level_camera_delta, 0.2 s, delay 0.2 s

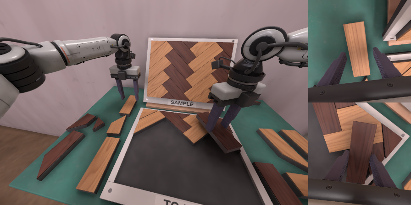R 227 291 245, 1 100 0, 97 -1 24, 53. L -132 315 463, 0 100 0, 99 0 -15, 69. Base. Camera 374, 0 60 80, 100 0 0

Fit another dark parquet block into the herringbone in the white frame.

R382508503500469501490 L500500500500500500500 B500500500
